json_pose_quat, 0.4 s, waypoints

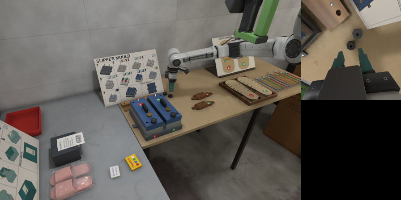R 878 214 46, 0 0 -100, 90 -43 0, 40. Base. Camera -56 762 717, 75 -32 -58, -39 -92 1
{"arm": {"position": [0.878, 0.214, 0.046], "rotation": [0.002, -0.845, -0.535, 0.000], "gripper": 0.040}, "base": [0.000, 0.000, 0.000]}

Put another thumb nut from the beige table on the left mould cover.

{"arm": {"position": [0.879, 0.215, -0.013], "rotation": [0.001, -0.841, -0.542, -0.002]}}
